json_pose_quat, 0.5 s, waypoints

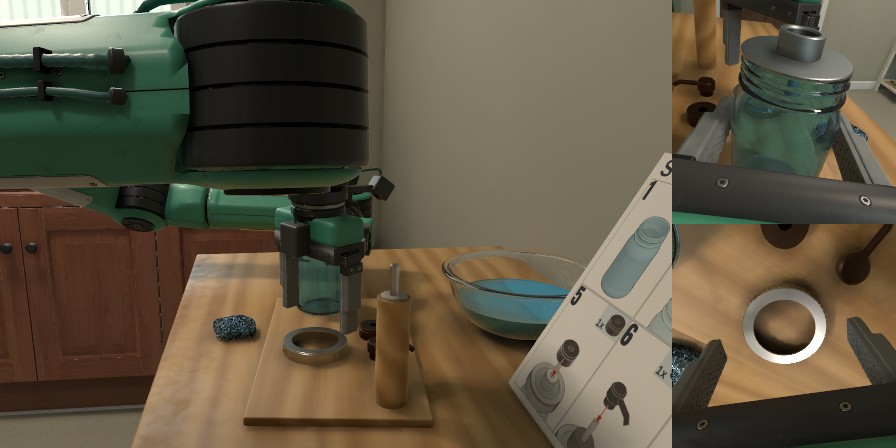R 566 -149 64, 0 0 -100, 30 -95 0, 99. L 626 -19 86, -61 -79 -11, -79 61 0, 76. Base. Camera 295 -799 343, 40 89 -24, 91 -41 1
{"right": {"position": [0.566, -0.149, 0.064], "rotation": [0.000, -0.988, -0.152, -0.002], "gripper": 0.099}, "left": {"position": [0.626, -0.019, 0.086], "rotation": [0.599, 0.327, -0.668, 0.296], "gripper": 0.076}, "base": [0.000, 0.000, 0.000]}

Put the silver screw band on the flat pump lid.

{"right": {"position": [0.562, -0.151, 0.027], "rotation": [0.000, -0.988, -0.152, -0.001]}, "left": {"position": [0.626, -0.020, 0.085], "rotation": [0.598, 0.327, -0.670, 0.296], "gripper": 0.066}}
